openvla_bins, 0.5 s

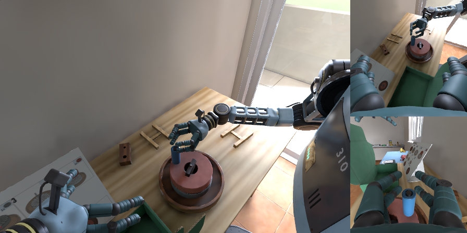R 3 96 665, -82 48 -32, -56 -55 62, 25, tips 19 -21 131, 19 21 131, -19 20 131, -19 -23 132. L -145 157 373, 32 -5 95, 93 23 -30, 112, tips 19 81 122, 19 -81 122, -19 -81 122, -19 81 122. Base. Camera 737, -3 -73 -68

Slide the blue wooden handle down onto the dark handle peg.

127 128 128 128 128 128 30 128 133 128 128 124 129 128 125 129 128 132 128 128 128 128 128 128 128 255 128 128 128 128 128 128 128 128 128 128 128 128 128 128 128
